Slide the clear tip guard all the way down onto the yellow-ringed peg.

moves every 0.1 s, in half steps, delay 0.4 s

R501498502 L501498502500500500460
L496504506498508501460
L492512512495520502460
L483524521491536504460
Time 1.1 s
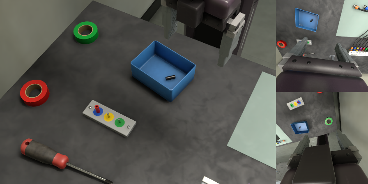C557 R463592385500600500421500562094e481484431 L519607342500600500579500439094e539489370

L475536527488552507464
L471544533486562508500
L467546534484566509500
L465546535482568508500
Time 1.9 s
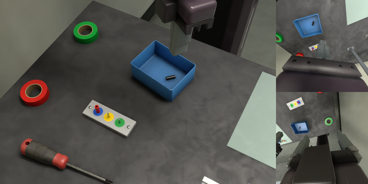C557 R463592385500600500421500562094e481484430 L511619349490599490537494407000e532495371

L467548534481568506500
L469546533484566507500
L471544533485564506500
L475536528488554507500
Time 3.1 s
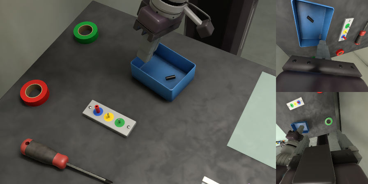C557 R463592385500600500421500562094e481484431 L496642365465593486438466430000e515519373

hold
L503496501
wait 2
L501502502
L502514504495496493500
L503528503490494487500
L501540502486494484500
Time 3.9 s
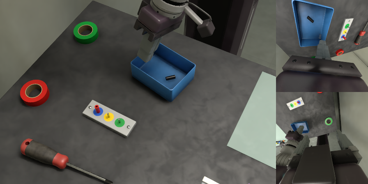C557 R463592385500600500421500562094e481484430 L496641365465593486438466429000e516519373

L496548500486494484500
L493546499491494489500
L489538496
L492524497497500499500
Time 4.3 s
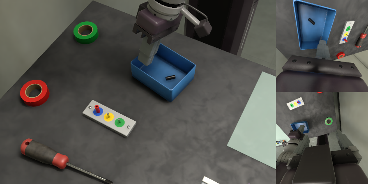C557 R463592385500600500421500562094e481484430 L496645365471594481438466429000e513521375

L498512501
L501504502
L503500503
L507502506
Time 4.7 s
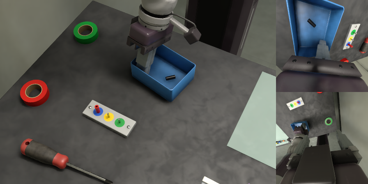C557 R462592385500600500421500562094e481484430 L494655364478594475438467429000e507530379

L509502511
L512502512
L512500512
L514492516
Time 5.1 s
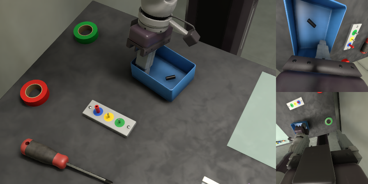C557 R463592386500600500421500562094e481484431 L494656364477594475438466429000e507532379

L514484518
L512486512
hold
hold
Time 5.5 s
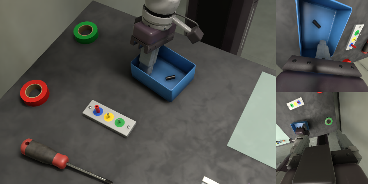C557 R463592385500600500421500562094e481484430 L496656367477594475438466429000e507533380

hold
hold
hold
L487502486511500491500
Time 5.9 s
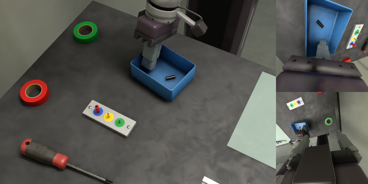C557 R463592386500600500421500562094e481484430 L498654369477594475438466429000e507531382

L474506472521500482500
L481508476518500486500
L493506490
L500504500
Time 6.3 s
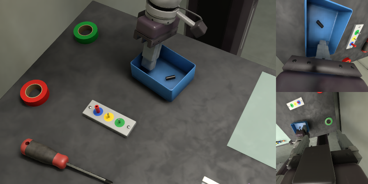C557 R463592385500600500421500562094e481484430 L498654368478594475438467429000e507531382

L503504503
L508504508
L512504512
L514504516
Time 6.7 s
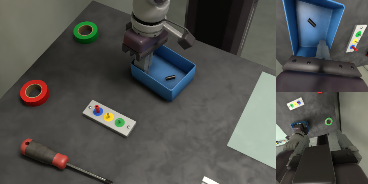C557 R462592385500600500421500562094e481484430 L494655364486598485435479426000e507530376

L514502518
L517494519
L517486519
L512488512
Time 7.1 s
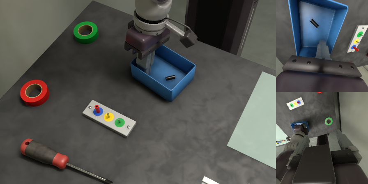C557 R463592385500600500421500562094e481484430 L495656366486598485436479426000e507530377

hold
hold
hold
L501498502
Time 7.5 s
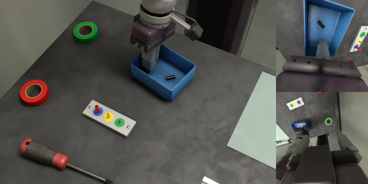C557 R463592385500600500421500562094e481484430 L498654369486598485436479426000e507529379

hold
hold
hold
L488502483499500498500
L475504469
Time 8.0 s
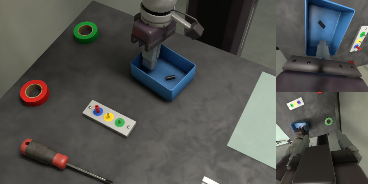C557 R463592385500600500421500562094e481484430 L498654369486598485435479426000e507528379

L481506476
L494506492
L500504500498500501500
L503502503
L508504508
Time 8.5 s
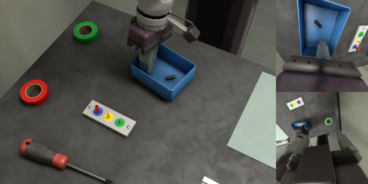C557 R463592386500600500421500562094e481484430 L496655366487598484435480426000e507529378

L513504514
L514504516
L514502518
L517494519
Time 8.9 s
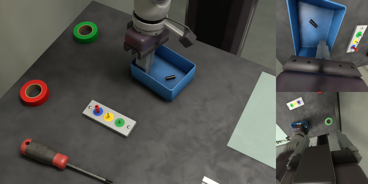C557 R463592386500600500421500562094e481484431 L495655365487598484435479427000e507530377

L517486519
L512486512
L505492507
hold
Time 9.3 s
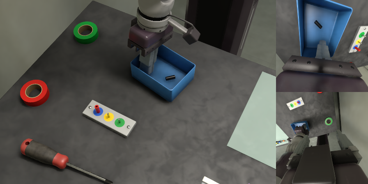C557 R463592385500600500421500562094e481484430 L497656367486598484435479427000e507530378

hold
hold
L490502487
L481506476501500502500
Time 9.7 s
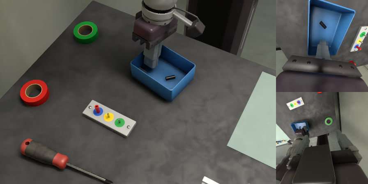C557 R463592386500600500421500562094e481484431 L499654370487598484435479427000e507528380

L486508482
L495508493
hold
hold
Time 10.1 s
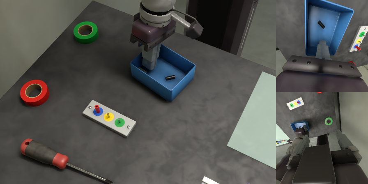C557 R463592386500600500421500562094e481484430 L497654368486598484435479427000e507528379

L505502507
L509502509
L510502513
L513500514
